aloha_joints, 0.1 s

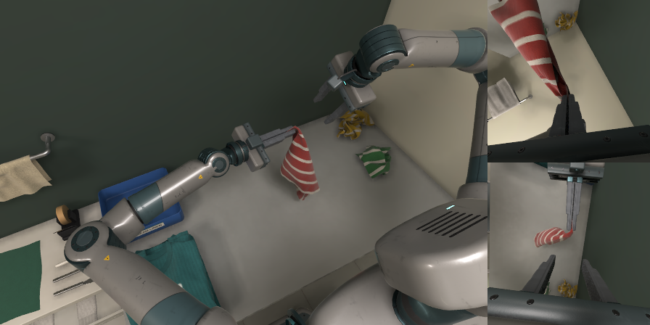R joints 118 46 -83 122 -82 94 -12, 545 -194 555, 41 4 -91, 91 -2 41, 58. L joints 81 36 -86 113 -64 11 -55, 580 -111 471, 13 -98 -13, 93 7 36, 2. Torso joints 861. Base. Camera 73 249 1119, 56 -23 -79, -42 -91 -4
[1.417, 0.623, -1.502, 1.970, -1.123, 0.189, -0.955, 0.01, 2.060, 0.796, -1.454, 2.132, -1.436, 1.644, -0.206, 0.46, 0.861, 0.000, 0.000, 0.000]

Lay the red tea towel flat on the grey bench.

[1.571, 0.700, -1.576, 1.998, -1.100, 0.298, -0.831, 0.00, 2.042, 0.928, -1.394, 2.092, -1.345, 1.609, -0.318, 0.46, 0.861, 0.000, 0.000, 0.000]
